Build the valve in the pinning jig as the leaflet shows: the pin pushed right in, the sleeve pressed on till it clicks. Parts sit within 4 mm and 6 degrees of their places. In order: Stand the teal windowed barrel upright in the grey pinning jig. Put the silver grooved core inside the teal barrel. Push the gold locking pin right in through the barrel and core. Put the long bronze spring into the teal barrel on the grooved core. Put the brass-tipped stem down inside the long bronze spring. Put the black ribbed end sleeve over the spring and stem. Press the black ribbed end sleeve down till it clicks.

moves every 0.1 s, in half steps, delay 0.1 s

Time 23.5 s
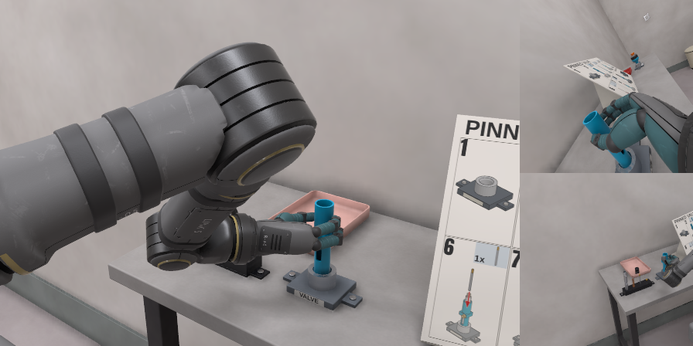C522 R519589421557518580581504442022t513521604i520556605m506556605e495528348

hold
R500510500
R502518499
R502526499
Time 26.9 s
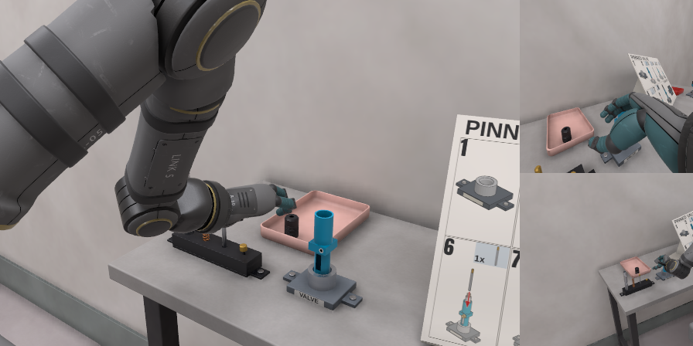C522 R498587427513565575598478502036t513515605i520564606m506564606e486506343

R469486535463462496500
R468486534467462494500
R470486532468460492500e475474497
R471486531473458489500
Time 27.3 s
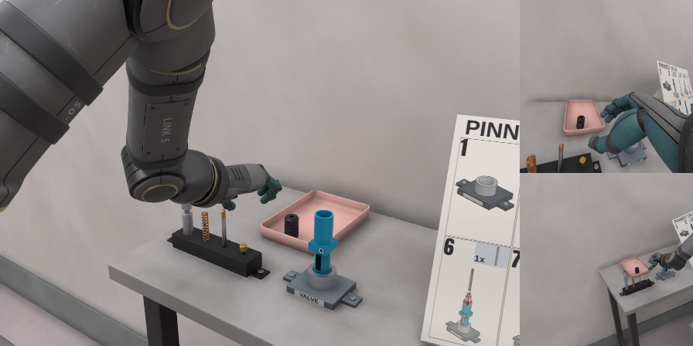C522 R492586433501579561594478527036t513515605i520564606m506564606e481500343

R473488530477454488500
R474488529480454485500
R476490527483452485500
R476490527483452485500
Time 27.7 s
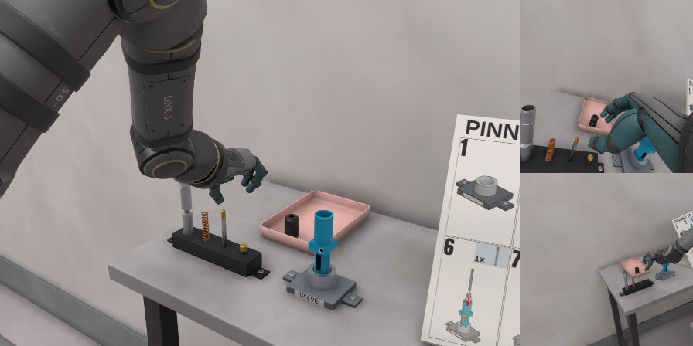C522 R487584437493587550582477552036t513515605i520564606m506564606e478497343

R477490526484452487500
R477490526486452486500
R475490526486452486500
R476490524486452486500
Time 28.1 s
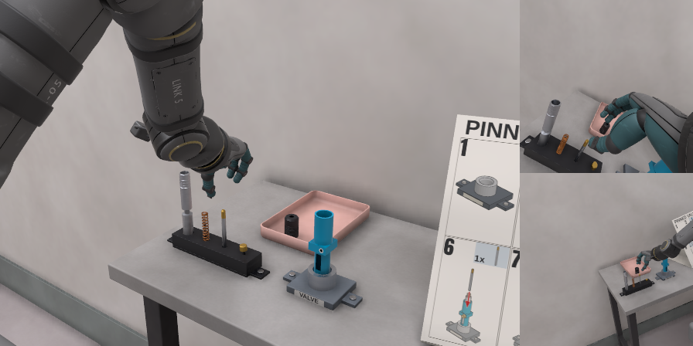C522 R483583441488591539563476574036t513515605i520564606m506564606e475495343

R475490526486452486500
R476490527486452486500
R473490527486452486500
R475490526485452484500
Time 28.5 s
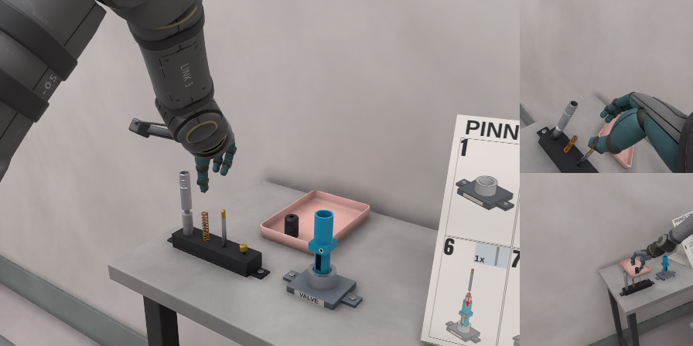C522 R479582445487595528540479589036t513515605i520564606m506564606e473495345

R475490526485452484500
R475490526485452484500
R473490527486452486500
R473490527486452486500
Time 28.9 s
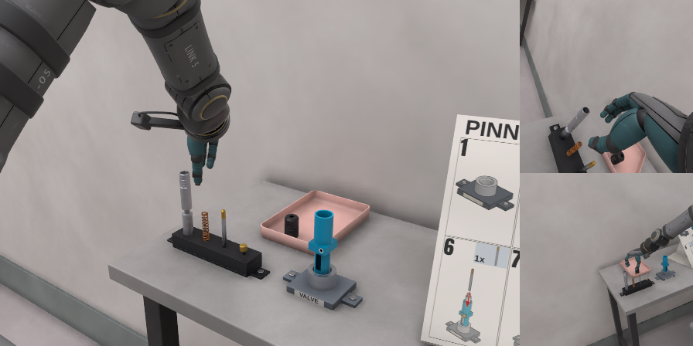C522 R475580449489598517513485598036t513515605i520564606m506564606e470495350

R475490526486452486500
R475492526486452486500
R475494526486454486500
R476506524487456484500
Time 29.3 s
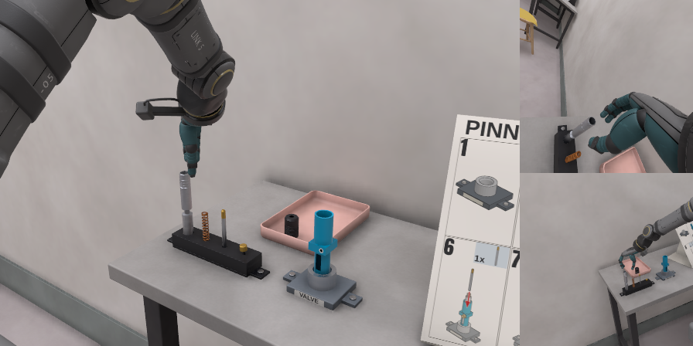C522 R470579453494600507485493599036t513515605i520564606m506564606e468498355

R478520520490462488500
R487536513492474491500
R492544506
R498534501
